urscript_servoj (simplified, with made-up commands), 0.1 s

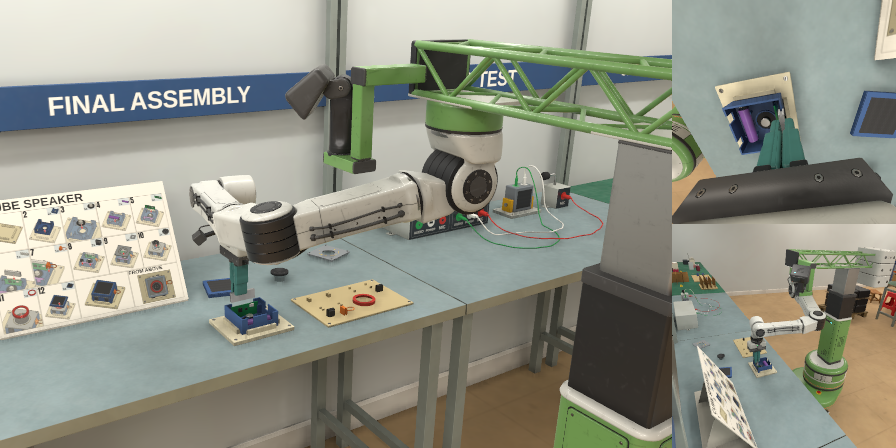R joints -82 79 93 94 -79 -88 79, 733 260 80, 0 0 -100, 100 -1 0, 6. Torso joints 375. Base. Camera -604 937 732, 78 -55 -31, -57 -82 3
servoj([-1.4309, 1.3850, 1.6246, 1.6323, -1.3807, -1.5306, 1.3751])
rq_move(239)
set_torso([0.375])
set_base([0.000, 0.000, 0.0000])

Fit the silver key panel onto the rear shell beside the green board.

servoj([-1.4328, 1.3836, 1.6261, 1.6371, -1.3757, -1.5277, 1.3716])
rq_move(255)
set_base([0.000, 0.000, 0.0003])
